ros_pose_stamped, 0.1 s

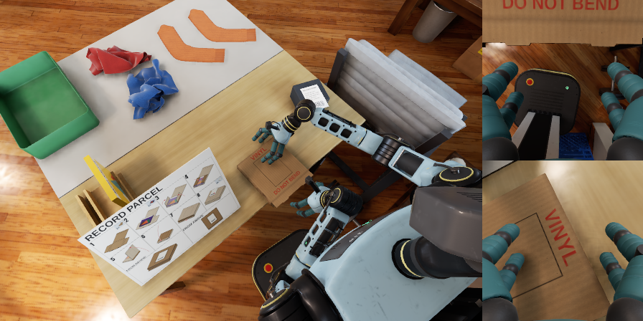R 520 -42 845, 5 68 -73, 95 -25 -18, 87, tips 19 -52 131, 19 52 131, -19 52 131, -19 -53 131. L 274 -64 854, 35 5 -93, 15 -99 1, 91, tips 19 54 132, 19 -53 131, -19 -54 131, -19 54 131. Base. Camera 192 272 1789, 33 -21 -92, -53 -85 1
right_pose: {position: {x: 0.5202, y: -0.0422, z: 0.8454}, orientation: {x: -0.756, y: -0.541, z: -0.235, w: 0.284}}
right_gripper: {position: 0.0871}
right_thumb: {thumb_x: 0.0185, thumb_y: -0.0516, thumb_z: 0.1308}
right_index: {index_x: 0.0186, index_y: 0.0517, index_z: 0.1313}
right_middle: {middle_x: -0.0186, middle_y: 0.0515, middle_z: 0.1312}
right_ring: {ring_x: -0.0186, ring_y: -0.0534, ring_z: 0.1305}
left_pose: {position: {x: 0.2741, y: -0.0639, z: 0.8543}, orientation: {x: -0.980, y: -0.076, z: -0.182, w: 0.011}}
left_gripper: {position: 0.0909}
left_thumb: {thumb_x: 0.0188, thumb_y: 0.0537, thumb_z: 0.1316}
left_index: {index_x: 0.0186, index_y: -0.0534, index_z: 0.1311}
left_middle: {middle_x: -0.0186, middle_y: -0.0537, middle_z: 0.1310}
left_ring: {ring_x: -0.0186, ring_y: 0.0539, ring_z: 0.1312}
base: {forward: 0.0000, left: 0.0000, turn_left: 0.000}

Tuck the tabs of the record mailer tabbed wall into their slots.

right_pose: {position: {x: 0.5211, y: -0.0417, z: 0.8440}, orientation: {x: -0.756, y: -0.540, z: -0.238, w: 0.282}}
right_gripper: {position: 0.0872}
right_thumb: {thumb_x: 0.0185, thumb_y: -0.0518, thumb_z: 0.1308}
right_index: {index_x: 0.0186, index_y: 0.0518, index_z: 0.1309}
right_middle: {middle_x: -0.0186, middle_y: 0.0525, middle_z: 0.1308}
right_ring: {ring_x: -0.0186, ring_y: -0.0509, ring_z: 0.1310}
left_pose: {position: {x: 0.2744, y: -0.0639, z: 0.8545}, orientation: {x: -0.980, y: -0.076, z: -0.181, w: 0.011}}
left_gripper: {position: 0.0914}
left_thumb: {thumb_x: 0.0188, thumb_y: 0.0539, thumb_z: 0.1315}
left_index: {index_x: 0.0186, index_y: -0.0538, index_z: 0.1310}
left_middle: {middle_x: -0.0186, middle_y: -0.0545, middle_z: 0.1312}
left_ring: {ring_x: -0.0186, ring_y: 0.0540, ring_z: 0.1313}
